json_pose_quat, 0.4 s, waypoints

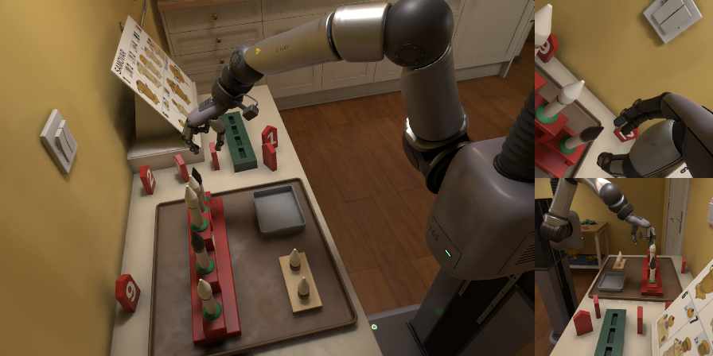R 511 -301 223, 6 0 -100, 99 -10 6, 33, tips 13 17 104, 20 62 105, 5 63 105, -9 34 56. Base. Camera 471 297 666, -10 -72 -68, -98 20 -6
{"arm": {"position": [0.511, -0.301, 0.223], "rotation": [0.021, 0.740, 0.671, 0.024], "gripper": 0.033, "thumb": [0.013, 0.017, 0.104], "index": [0.020, 0.062, 0.105], "middle": [0.005, 0.063, 0.105], "ring": [-0.009, 0.034, 0.056]}, "base": [0.000, 0.000, 0.000]}

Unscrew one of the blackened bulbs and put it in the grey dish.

{"arm": {"position": [0.536, -0.320, 0.200], "rotation": [0.080, 0.848, 0.502, 0.150], "index": [0.020, 0.063, 0.105], "middle": [0.005, 0.062, 0.106]}}
